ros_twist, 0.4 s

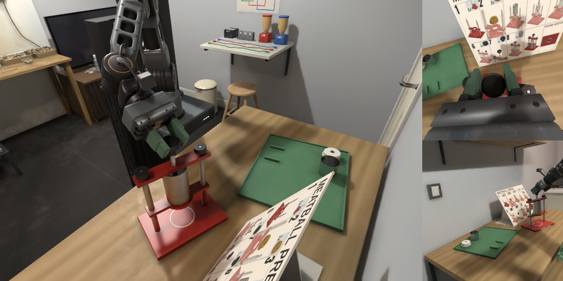R 499 -352 260, 82 -6 -57, -7 -100 0, 41. Base. Camera 811 -605 545, -52 62 -58, 78 62 -4

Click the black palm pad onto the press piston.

twist: {linear: {x: -0.002, y: -0.001, z: 0.017}, angular: {x: 0.00, y: 0.00, z: 0.00}}
gripper: {position: 0.031}
cmd_vel: {linear: {x: 0.000, y: 0.000}, angular: {z: 0.000}}
